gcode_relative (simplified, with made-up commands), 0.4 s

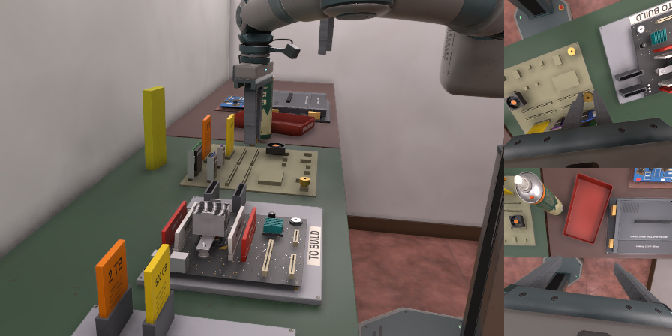R 474 -297 270, 0 0 -100, 0 -100 0, 128. L 541 335 123, 0 0 -100, 5 100 0, 23. Base. Camera 265 1342 411, 25 -91 -33, -96 -27 3

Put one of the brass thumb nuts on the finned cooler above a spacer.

T1 G91 G1 X0.0 Y0.5 Z0.1
T2 G91 G1 X-5.4 Y83.0 Z0.7 A-0.3 B-0.1 C15.9 S0.5
